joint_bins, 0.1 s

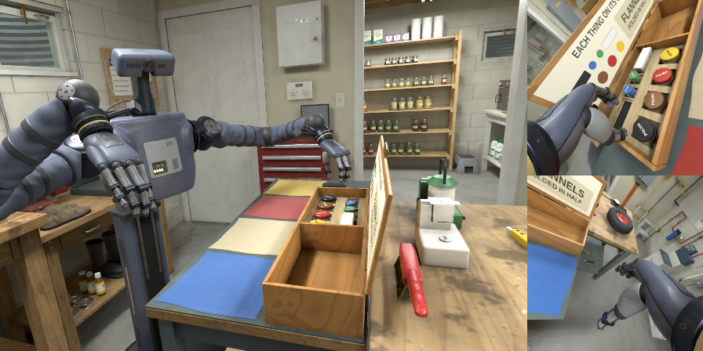R joints 65 65 -28 122 -108 104 -138, 469 -317 247, 0 0 -100, 100 0 0, 96, tips 15 -12 123, 21 106 124, 4 106 125, -13 107 122, -28 104 102. L joints 32 77 -21 105 83 -61 -1, 530 404 125, 10 -4 -99, -93 35 -11, 50, tips 15 -14 124, 24 -79 126, 7 -79 126, -10 -40 66, -21 -39 59. Torso joints 672. Base. Camera 1039 -618 432, -61 75 -25, 78 62 -7

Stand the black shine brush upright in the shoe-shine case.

128 128 128 128 128 128 128 255 128 128 128 128 128 128 128 128 128 128 128 128 128 128 128 116 139 133 120 154 133 99 135 128 128 128 128 128 128 128 128 128 128 128 128 128 128 128 128 128 128 128
